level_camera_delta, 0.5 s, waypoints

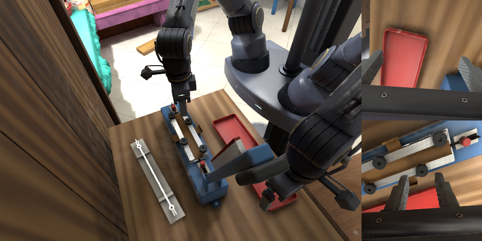R -43 497 474, 0 100 0, -9 0 100, 37. L 195 535 203, 0 100 1, -87 0 -49, 110. Base. Camera 666, -8 76 64, 99 10 0

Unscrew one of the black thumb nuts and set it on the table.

R499508500499502501500 L498506503499518501500 B500500500
